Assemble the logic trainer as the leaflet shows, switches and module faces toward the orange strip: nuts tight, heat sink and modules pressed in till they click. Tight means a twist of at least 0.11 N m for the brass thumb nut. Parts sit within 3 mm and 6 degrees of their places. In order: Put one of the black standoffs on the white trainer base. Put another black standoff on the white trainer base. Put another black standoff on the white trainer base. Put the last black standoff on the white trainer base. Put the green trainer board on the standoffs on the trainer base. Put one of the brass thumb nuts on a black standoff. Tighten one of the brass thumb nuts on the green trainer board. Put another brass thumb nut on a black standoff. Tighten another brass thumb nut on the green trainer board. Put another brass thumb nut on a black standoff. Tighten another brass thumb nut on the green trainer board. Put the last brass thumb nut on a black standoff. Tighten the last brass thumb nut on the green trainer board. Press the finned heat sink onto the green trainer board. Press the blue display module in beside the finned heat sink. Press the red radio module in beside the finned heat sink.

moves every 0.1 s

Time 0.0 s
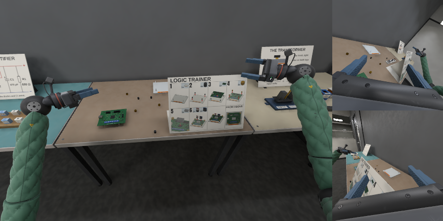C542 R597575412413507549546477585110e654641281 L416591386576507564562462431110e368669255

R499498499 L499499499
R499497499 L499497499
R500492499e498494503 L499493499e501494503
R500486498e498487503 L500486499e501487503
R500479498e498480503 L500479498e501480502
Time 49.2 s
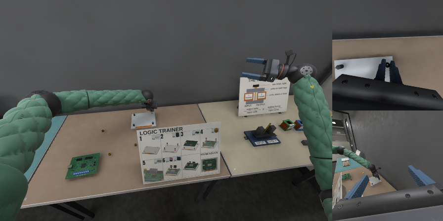C542 R597574411413507549546477585110e654641279 L471682449505592539599500486012e377587350

L499500500
L499501498
L499502498
L499504499
L499506499e510504504
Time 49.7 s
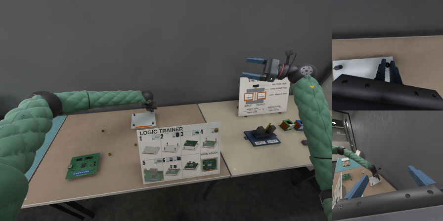C542 R597574411413507549546477585110e654641279 L471684449505592539599500486012e378588350

L499509499
L499509499
L499510499
L499507499
hold
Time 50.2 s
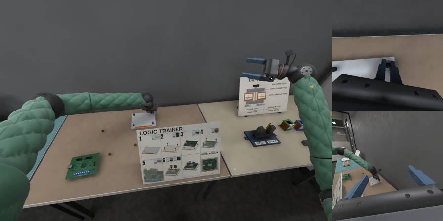C542 R597574410413507549546477585110e654641279 L471689449505592539599500486012e379589350

L500501498
hold
L499500499
hold
hold
L499498499500500500515
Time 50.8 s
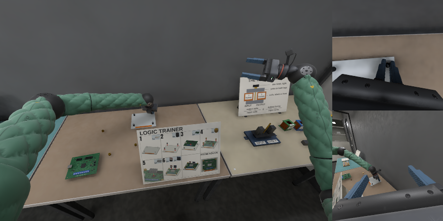C542 R597574410413507549546477585110e654641279 L471689449505592539599500486012e379590350

hold
hold
hold
hold
hold
L499491498
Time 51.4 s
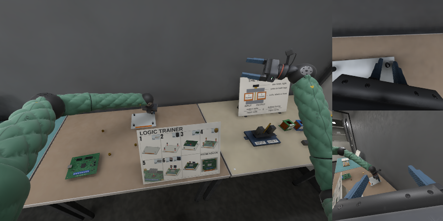C542 R597574410413507549546477585110e654641279 L471689449505592539599500486027e379590350

L497483496
L487477485500498500500
L475477472500497500500
L465482462500496500500e463490480
L461488457500496499500e462492477
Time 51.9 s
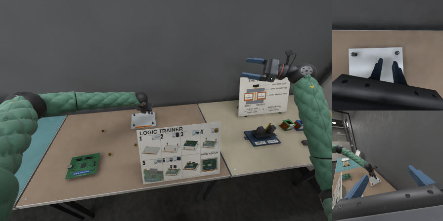C542 R596574410413507549546477585110e654641279 L461680437504592539599500490027e367585344

L460494455500496500500e462495474
L460496455500496500540e463497472
L461496455499496500540e465497471
L459496454499495500540e464495468
L459496454500495500540
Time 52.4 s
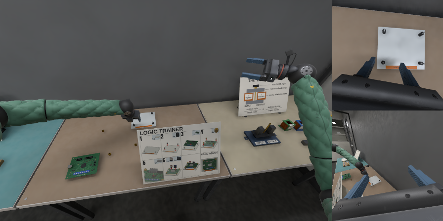C542 R597574411413507549546477585110e654641279 L442678414501592539600500498067e346581328

L459496454500496500539
L460495454500496500500
L461495455500496500500e470492463
L461496456500496500500e472492462
L460496455499496500500e472491459
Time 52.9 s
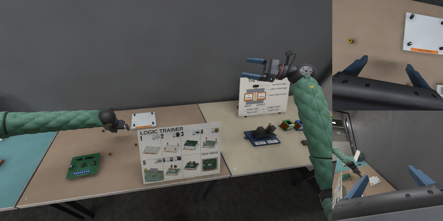C542 R597574411413507549546477585110e655641280 L422676392498592540600500505106e328577306

L461496455499496500500e474491458
L460494454500496500500e476491455
L460495454500496500500e477490453
L461495455500495500500e478488452
L461495455500495500500e481488451
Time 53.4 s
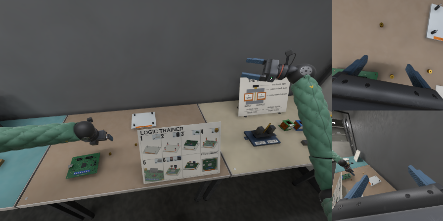C542 R597574411413507549546477585110e655641280 L402674369495592540599500513106e314571280

L461496454500496500500e483486449
L461498454500496500500
L462500456501496500500
L468507463501496500500
L478513474500497500500
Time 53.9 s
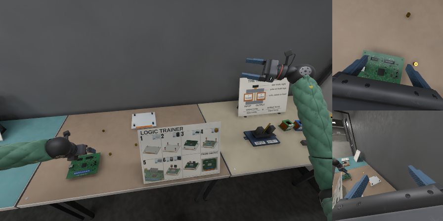C542 R597574412413507549546477585110e655641281 L384675349493591540598499519106e307564254

L488514485
L495510494
L500505498
L501501499
hold
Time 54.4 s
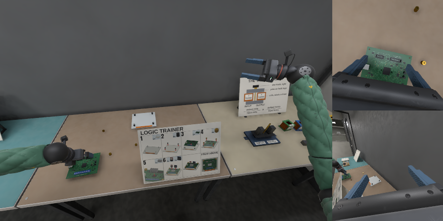C542 R597575412413507549546477585110e655641280 L381680346492592540598500520106e306563251

hold
hold
hold
L503498500
hold
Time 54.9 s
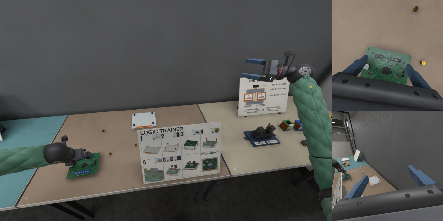C542 R597574412413507549546477585110e655641281 L382679347492591540598500520106e306564251

hold
hold
L501504503
L502510507
L501514509
L500514508
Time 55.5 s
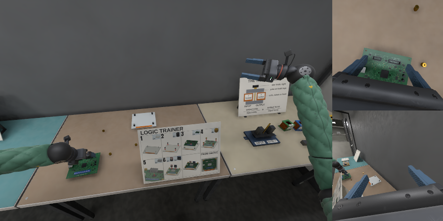C542 R597574412413507549546477585110e655641281 L382683349492591540598500520106e307566256

L499510505
L499505502
L500501500
hold
hold
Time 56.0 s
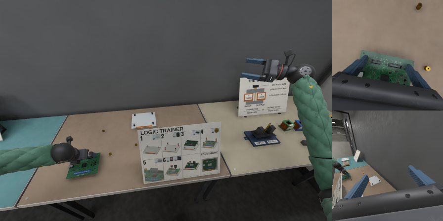C542 R597574412413507549546477585110e655641280 L382687351492591540598500520106e308567258

L501499499501500500460
L501499499500500500460
L501498499500500500460
L501498499500500501490
L500498499500500501490
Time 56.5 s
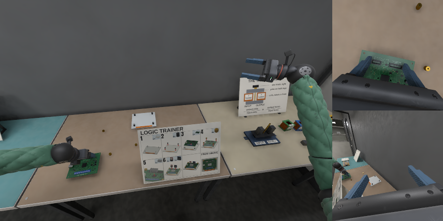C542 R597574412413507549546477585110e655641280 L382687351492591540598500520086e308567258

L501498499500500500490
hold
hold
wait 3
L501490500
L504482503
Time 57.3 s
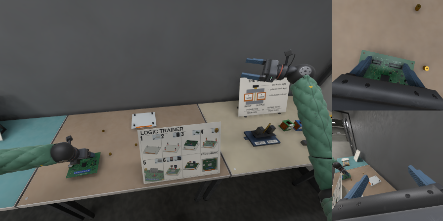C542 R597574412413507549546477585110e655641280 L382685351492591540598500520086e308567257

L515479516
L527480530e508509536
L536486542500501500500e513513552
L538491546e517514558
L539495545500501500500e520514559
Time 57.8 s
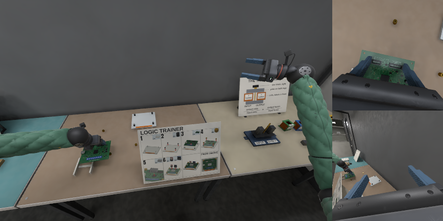C542 R597574412413507549546477586110e655641280 L397678369492591540598500519086e312570274

L538495543e523514557
L539494543501501500500e526513557
L538494542e528511555
L539495544500501500500
L539495545500501500500
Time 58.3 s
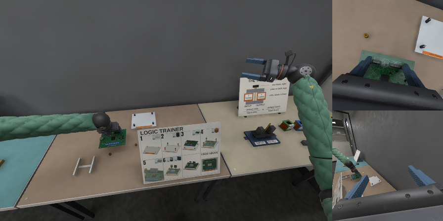C542 R597574411413507549546477585110e655641280 L416677392493592540598500518086e323576300

L538496545
L538495546501501500500e537509550
L537495544e538506548
L538494544500501500500e540507546
L538494544500501500500e542508544
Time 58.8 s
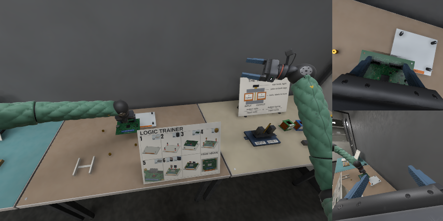C542 R597574411413507549546477585110e655641279 L435675415493592540599500516086e340580322

L537495543e542506541
L538496544501501500500e545507540
L536499543e546509537
L530507536500501500500e543512531
L523514526e535512523
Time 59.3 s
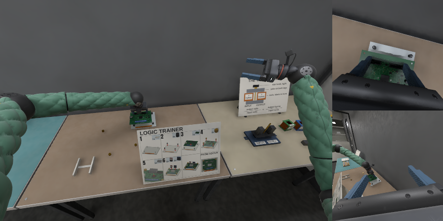C542 R597575411413507549546477585110e654641279 L453677436494592540599500515086e360582340

L512514514501501500500
L504510505
L499505499
hold
L499499499
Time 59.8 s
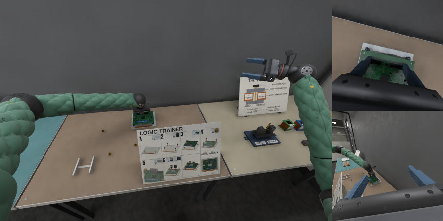C542 R597574410413507549546477585110e654641279 L455681439494591541599500514086e365585343

hold
hold
hold
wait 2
L498498498
L497498498
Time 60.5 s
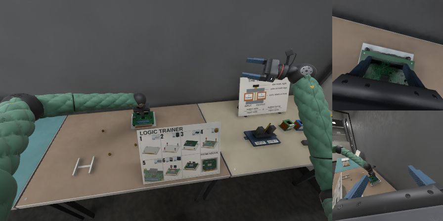C542 R597574411413507549546477585110e654641279 L455681439494591541599500514086e364585343

hold
L498499499
hold
hold
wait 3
L499499503
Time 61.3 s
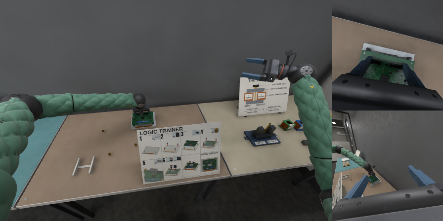C542 R597574411413507549546477585110e654641279 L454681439494591541599500514086e364585342

L499500508
L499500508
L499500505
L498500502
L498501500
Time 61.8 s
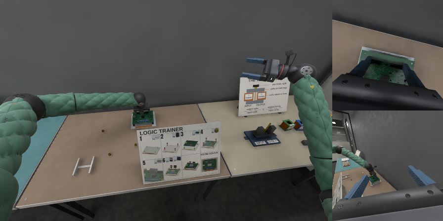C542 R597574411413507549546477585110e654641279 L454682442494591541599500514086e366586343

L499501499
L499502499
L499503499
L499504498
L499504498
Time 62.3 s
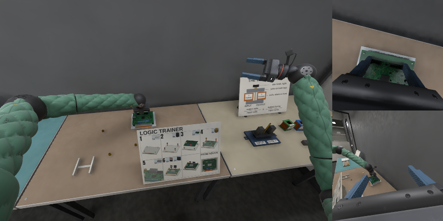C542 R597574411413507549546477585110e654641279 L454684442494591541599500514086e366587343

L499504499
L499502499
L500501499
hold
L499499499
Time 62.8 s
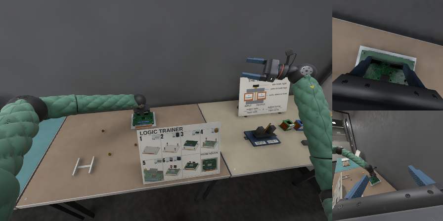C542 R597574411413507549546477585110e654641279 L454685442494591540599500514086e367588343

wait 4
L500499499
hold
hold
hold
L498499498
L496499496
L493499493
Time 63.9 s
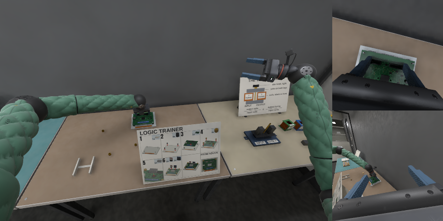C542 R597574411413507549546477585110e654641279 L454685442494591541599500515086e366588343

L491499491
L489499489
L490499490
L492499492
L494499494
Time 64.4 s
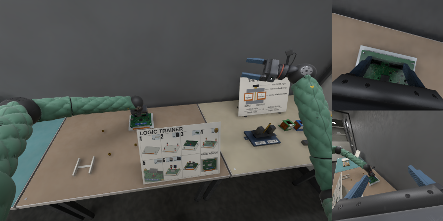C542 R597574411413507549546477585110e654641279 L450686438494591541599500515086e362588340

hold
hold
hold
L499499499500500500514
hold
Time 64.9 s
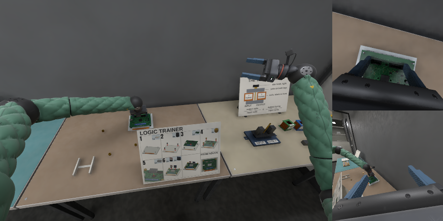C542 R597574411413507549546477585110e654641279 L449686437494591541599500515099e361588339

hold
hold
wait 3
L499491499499499500500e506497505
L499482497498498499500e504493505
L499470487496494497500e497488501
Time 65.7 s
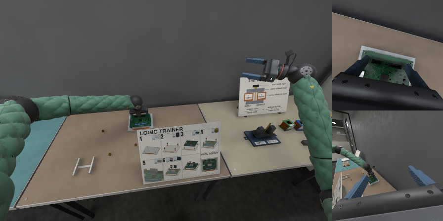C542 R597574411413507549546477585110e654641279 L449683437494592540599500516100e361586340

L499467473493490495460
L500478458491488494460
L500498445490487494460
L500510439490487495465e487509487
L500511438490487495500e488509487
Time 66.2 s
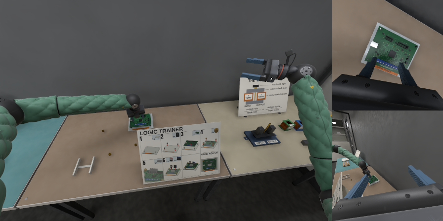C542 R597574411413507549546477585110e654641279 L450676416496597525593494536060e352584333

L500512437489486495500e488510486
L500512437489486496500e489511486
L500510438489486497500e489511486
L500511440490487497500e491511487
L499511449491489498500
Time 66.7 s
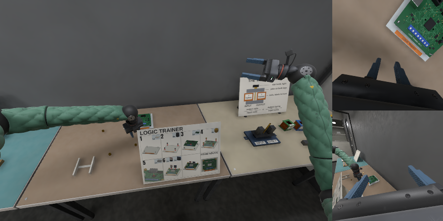C542 R597574411413507549546477585110e654641279 L450682385499600507581497558038e344588325

L500511462493491498500
L500509478495494499500
L500507490
L499504497499499500500
hold
